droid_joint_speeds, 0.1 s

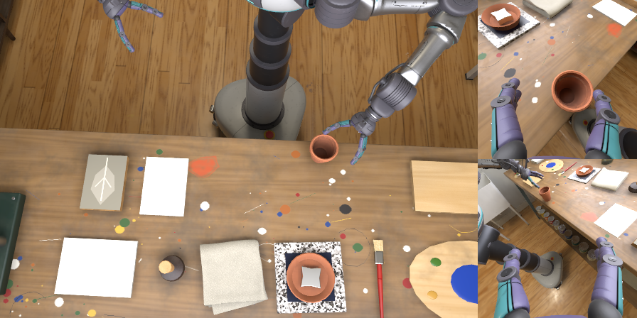R joints 137 16 16 85 32 -71 -13, 353 -63 1102, -22 77 -59, 97 14 -18, 83, tips 0 -50 96, 8 49 97, -8 49 97. L joints 86 144 71 134 93 27 -112, 170 395 960, 73 -3 -68, -4 -100 -1, 83, tips 0 48 96, 8 -48 97, -8 -47 96. Torso joints 363. Camera 546 465 1843, -19 -22 -96, -74 67 -1

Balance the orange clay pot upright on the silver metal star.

[-0.01, 0.01, 0.00, 0.02, 0.00, 0.02, -0.02, 0.00, 0.000, 0.000, 0.000, 0.000, 0.000, 0.000, 0.000, 0.000, 0.000, -1.10, 0.04, 0.02, 0.14, 1.94, -0.76, -1.96, 0.00, 0.000, 0.000, 0.000, 0.000, 0.000, 0.000, 0.000, 0.000, 0.000, 0.009]
